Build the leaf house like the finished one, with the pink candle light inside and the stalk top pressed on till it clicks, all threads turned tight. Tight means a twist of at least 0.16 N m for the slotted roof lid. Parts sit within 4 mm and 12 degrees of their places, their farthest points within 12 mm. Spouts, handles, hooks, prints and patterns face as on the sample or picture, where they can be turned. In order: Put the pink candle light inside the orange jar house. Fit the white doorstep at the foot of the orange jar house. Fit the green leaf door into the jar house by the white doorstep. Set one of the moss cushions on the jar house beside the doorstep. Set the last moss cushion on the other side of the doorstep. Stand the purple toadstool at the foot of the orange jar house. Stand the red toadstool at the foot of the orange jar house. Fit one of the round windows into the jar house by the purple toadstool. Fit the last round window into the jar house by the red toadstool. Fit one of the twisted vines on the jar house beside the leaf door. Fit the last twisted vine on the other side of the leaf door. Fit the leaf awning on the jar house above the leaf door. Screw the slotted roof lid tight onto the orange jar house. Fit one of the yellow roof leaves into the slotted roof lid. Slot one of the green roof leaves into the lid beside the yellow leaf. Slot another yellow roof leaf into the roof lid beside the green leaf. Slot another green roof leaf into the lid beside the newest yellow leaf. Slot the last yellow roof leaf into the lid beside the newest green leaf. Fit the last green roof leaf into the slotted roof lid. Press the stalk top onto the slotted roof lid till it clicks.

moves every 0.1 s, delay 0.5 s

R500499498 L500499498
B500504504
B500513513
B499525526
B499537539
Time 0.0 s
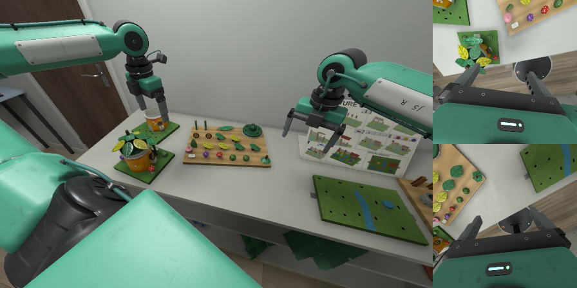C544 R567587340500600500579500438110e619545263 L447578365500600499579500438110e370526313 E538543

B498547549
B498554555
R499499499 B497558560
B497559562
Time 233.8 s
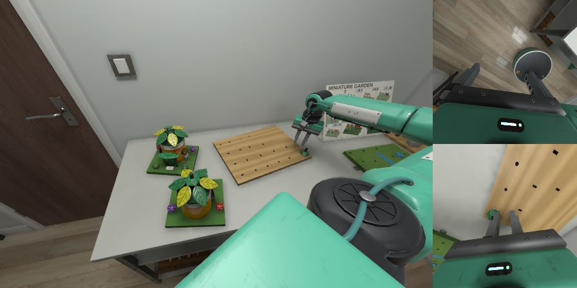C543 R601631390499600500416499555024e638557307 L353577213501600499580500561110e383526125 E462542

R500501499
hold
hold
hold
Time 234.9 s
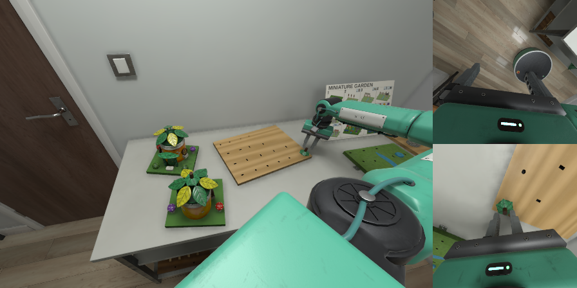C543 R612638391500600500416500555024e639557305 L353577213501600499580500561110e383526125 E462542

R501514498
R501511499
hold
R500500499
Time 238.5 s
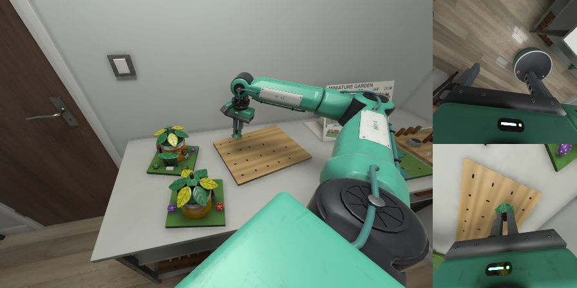C543 R516612390500600500418500557011e602564352 L353577213501600499580500561110e383526125 E462542

R441485498e443491514
R443485498500501501500
R446487499
R450490499
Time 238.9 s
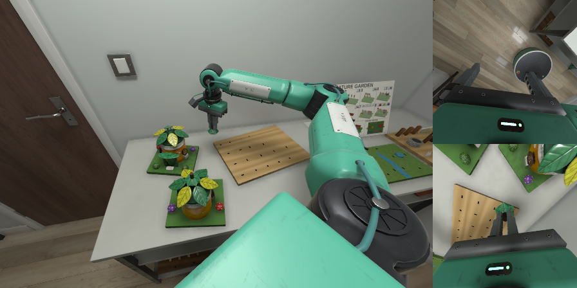C543 R489605389500600501418500558011e578563364 L353577213501600499580500561110e384526125 E462542

R458494499
R468499499
R482504499
R494507499
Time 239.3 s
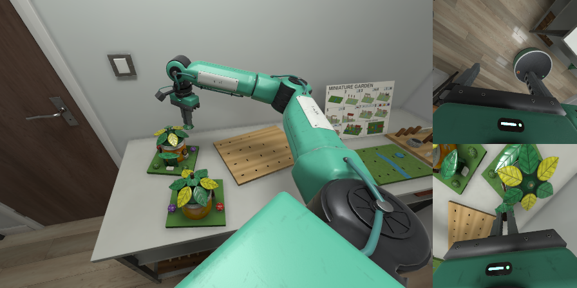C543 R467600389500600500419500559011e560561369 L354577213501600499580500561110e384526125 E462542

R501505500
hold
hold
hold
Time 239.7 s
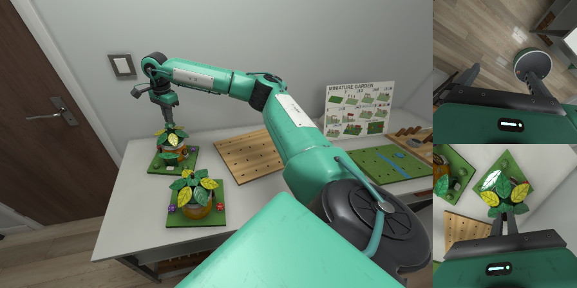C543 R449599389500600500419500559011e540559369 L354578213501600499580500561110e384526125 E462542

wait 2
R502499500
hold
R502499500
hold
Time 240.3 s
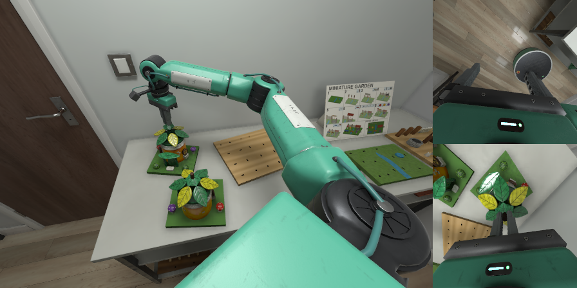C543 R449600389500600500419500559011e539560369 L354577213501600499580500561110e384526125 E462542

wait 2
R501500500
R501501500500501500500
R501502499
R501503499
R502503500
R502503500
R501504500
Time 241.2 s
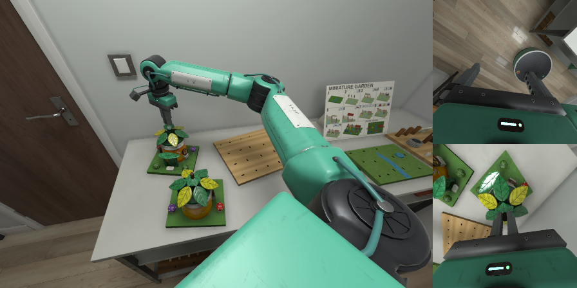C543 R449601389500600500419500559011e539560369 L354577213501600499580500561110e384526125 E462542

R501504500
R501505500
R501504500
R501503500
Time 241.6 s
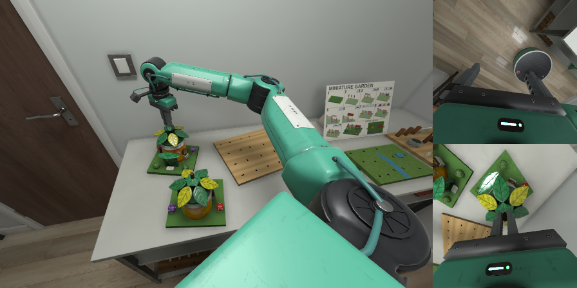C543 R449602389500600500419500559011e540561369 L354577213501600499580500561110e384526125 E462542

hold
hold
R501505500
R501508500
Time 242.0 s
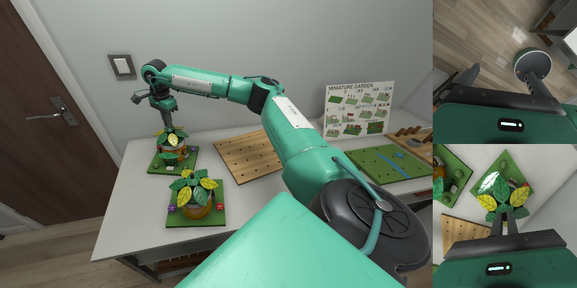C543 R449603389500600500420500559011e539561370 L354577213501600499580500561110e384526125 E462542

R501510500
R501512500
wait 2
R500508501
R500504501
R500500500
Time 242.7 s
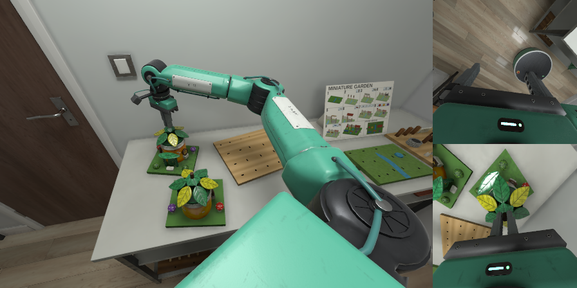C543 R449604389500600501420499559011e539562370 L353578213501600500580500561110e384526126 E462542

R500497500
hold
R501496500
hold
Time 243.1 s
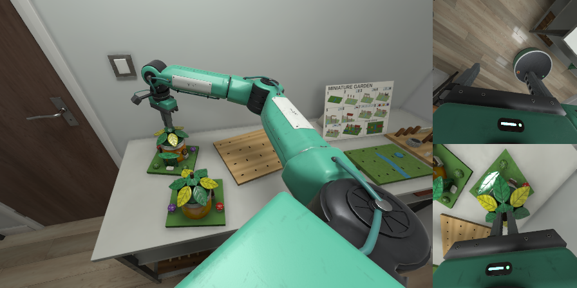C543 R449604389500600500420500559011e539562370 L353578213501600499580500561110e383526126 E462542

hold
R501498500
R501499500500500500510
R501499500500500500508
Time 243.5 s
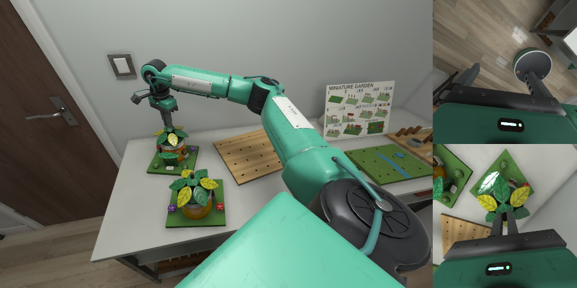C543 R449604389500600500419500559011e540561369 L354577213501600499580500561110e384526125 E462542

hold
hold
R501500499
R501500499
hold
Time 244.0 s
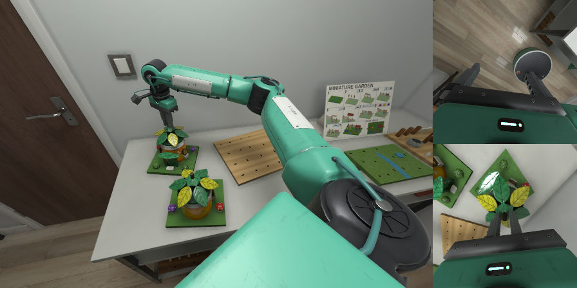C543 R449603389500600500419500559020e540561369 L354577213501600499580500561110e384526125 E462542

hold
R501492500
R502482499500500500540
R503470497500500500540
R506461494500500500540
R513461486500500500540e509480499
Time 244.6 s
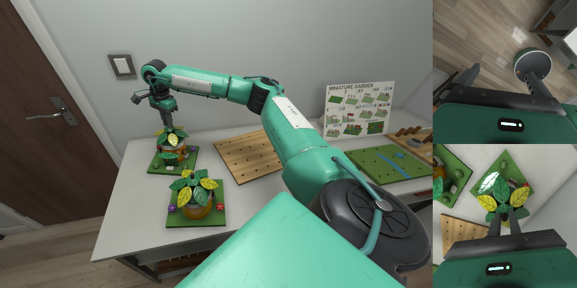C543 R449604389500600500419500559019e540562369 L354577213501600499580500561110e384526125 E462542

R519467479500500500540e519474498
R522476476500500500527e522479498
R520485477
R515492484
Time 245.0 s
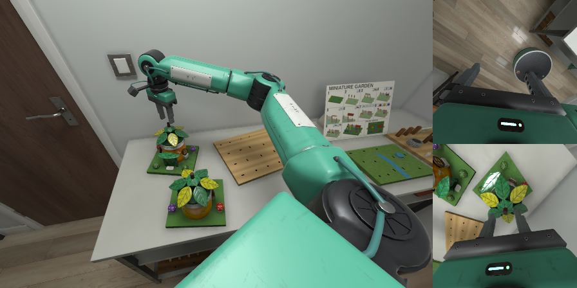C543 R450592388500600500419500559063e540556369 L354577213501600499580500561110e384526125 E462542

R509496491
R505498495
hold
hold
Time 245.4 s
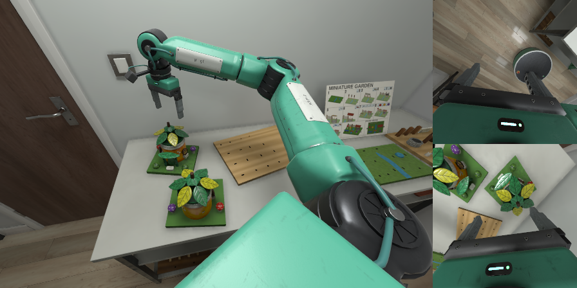C543 R458581378500600501419499559110e548548369 L354577213501600499580500561110e384526125 E462542

hold
hold
hold
hold
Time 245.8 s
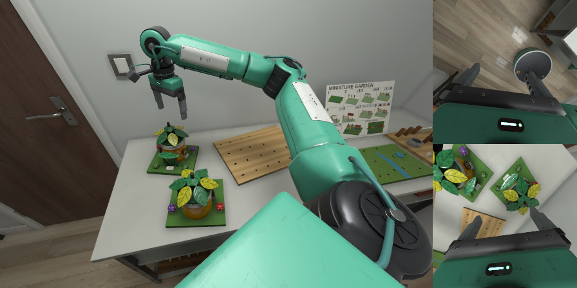C543 R460580375500600500419500559110e550548368 L354577213501600499580500561110e384526125 E462542

hold
hold
hold
hold
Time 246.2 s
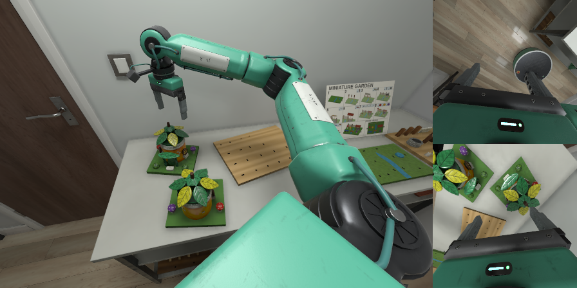C543 R460580375500600500419500559110e550548368 L354577213501600499580500561110e384526125 E462542

hold
hold
hold
hold
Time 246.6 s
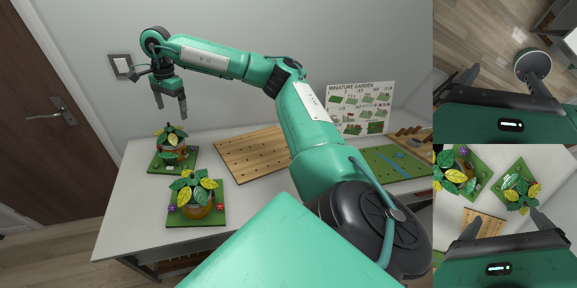C543 R460580375500600500419500559110e550548368 L354577213501600499580500561110e384526125 E462542

done
